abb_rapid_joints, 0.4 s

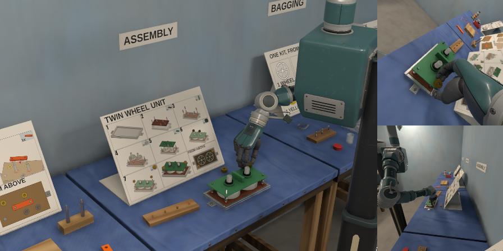R joints -1 56 -36 115 70 -51 -50, 322 -144 65, 1 -1 -100, 19 98 -1, 29, tips 14 25 125, 23 69 125, 6 69 126, -10 41 61, -22 40 55. Torso joints 843. Base. Camera -258 1300 980, 44 -78 -45, -87 -50 1
MoveAbsJ [-0.7,55.9,-35.7,115.3,70.1,-50.9,-50.1], vmax, fine, tool0;
g_MoveTo 29.2;
Set_thumb [14.3,24.7,124.5];
Set_index [23.4,69.1,125.3];
Set_middle [6.3,68.8,125.7];
Set_ring [-10.0,41.0,61.5];
Set_little [-21.8,39.7,55.3];
Set_torso [842.6];
Set_base [0.0,0.0,0.0];

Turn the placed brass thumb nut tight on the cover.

MoveAbsJ [19.2,48.9,-48.2,103.6,84.3,-80.1,-92.5], vmax, fine, tool0;
g_MoveTo 17.1;
Set_thumb [15.3,31.7,124.5];
Set_index [23.4,63.2,125.4];
Set_middle [6.3,61.5,125.7];
Set_ring [-10.0,40.3,66.3];
Set_little [-20.8,38.6,59.8];
Set_base [-0.2,0.1,0.0];
